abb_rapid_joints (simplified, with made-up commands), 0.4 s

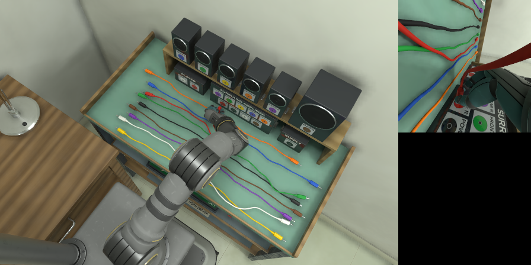R joints 10 47 3 103 -82 -48 -27, 573 77 32, 75 12 -65, -13 99 3, 2, tips 11 28 105, 13 49 106, 6 37 54. Torso joints 588. Base. Camera 111 -148 1062, 32 21 -92, 56 -83 0
MoveAbsJ [9.8,46.8,3.1,103.5,-81.9,-47.8,-26.8], v10, fine, tool0;
g_MoveTo 2.3;
Set_thumb [11.0,28.1,104.9];
Set_index [13.2,48.7,105.7];
Set_middle [5.6,37.5,54.1];
Set_torso [588.4];
Set_base [0.0,0.0,0.0];

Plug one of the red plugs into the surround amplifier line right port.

MoveAbsJ [9.4,47.8,3.0,101.3,-82.7,-47.5,-25.2], v30, fine, tool0;
g_MoveTo 0.0;
Set_thumb [12.8,36.6,102.7];
Set_index [14.3,41.2,103.8];
Set_middle [5.5,37.2,53.6];
Set_base [0.0,-0.2,0.0];
